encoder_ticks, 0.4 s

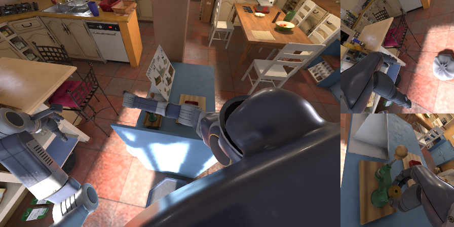R joints 16 47 -64 57 6 -98 111, 565 -217 995, 0 -1 -100, 21 -98 1, 31, tips 16 23 124, 24 69 126, 6 69 126, -10 43 56, -22 42 51. L joints 0 37 -1 102 0 -101 1, 546 191 1209, 0 0 -100, -100 0 0, 96, tips 15 12 123, 21 -106 124, 4 -106 125, -13 -107 122, -28 -104 102. Torso joints 813. Base. Head -36 56. Camera 94 -41 1663, 46 -33 -83, -58 -81 0
2225,2578,1323,2692,2119,937,3311,31,16,23,124,24,69,126,6,69,126,-10,43,56,-22,42,51,2048,2464,2037,3204,2048,898,2059,96,15,12,123,21,-106,124,4,-106,125,-13,-107,122,-28,-104,102,813,0,0,2048,1644,2681

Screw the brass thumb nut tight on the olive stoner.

2512,2529,1109,2928,2123,1227,2873,40,15,19,125,24,73,126,6,74,125,-10,43,56,-21,42,51,2048,2464,2037,3202,2048,899,2059,96,15,12,123,21,-106,124,4,-106,125,-13,-107,122,-28,-104,102,814,0,0,2048,1645,2680
